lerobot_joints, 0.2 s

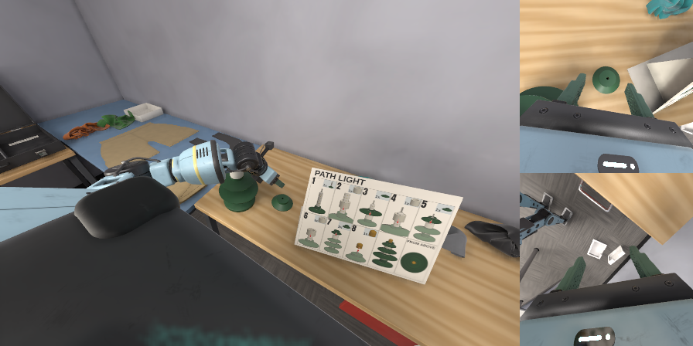R joints 47 96 -43 123 -89 83 -21, 304 -467 1032, 1 -1 -100, 76 -65 1, 80. L joints 57 55 -55 106 -129 59 28, 544 284 965, 58 -20 -79, -32 -95 1, 72. Torso joints 508. Base. Head 34 41. Camera 95 47 1441, 62 43 -66, 57 -82 0
{"right_j1.pos": 47.4, "right_j2.pos": 96.4, "right_j3.pos": -42.9, "right_j4.pos": 122.9, "right_j5.pos": -89.3, "right_j6.pos": 82.8, "right_j7.pos": -21.0, "right_grip.pos": 73, "left_j1.pos": 57.0, "left_j2.pos": 55.5, "left_j3.pos": -55.2, "left_j4.pos": 105.7, "left_j5.pos": -128.7, "left_j6.pos": 59.2, "left_j7.pos": 27.6, "left_grip.pos": 65, "t1.pos": 508.1, "forward.pos": 0.0, "left.pos": 0.0, "turn_left.pos": 0.0, "pan.pos": 34.5, "tilt.pos": 41.3}

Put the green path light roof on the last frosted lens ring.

{"right_j1.pos": 47.3, "right_j2.pos": 96.4, "right_j3.pos": -42.9, "right_j4.pos": 122.9, "right_j5.pos": -89.3, "right_j6.pos": 82.8, "right_j7.pos": -21.0, "right_grip.pos": 73, "left_j1.pos": 55.5, "left_j2.pos": 51.8, "left_j3.pos": -56.2, "left_j4.pos": 101.3, "left_j5.pos": -131.8, "left_j6.pos": 56.6, "left_j7.pos": 27.2, "left_grip.pos": 65, "t1.pos": 508.1, "forward.pos": 0.1, "left.pos": 0.0, "turn_left.pos": 0.0, "pan.pos": 34.4, "tilt.pos": 41.3}
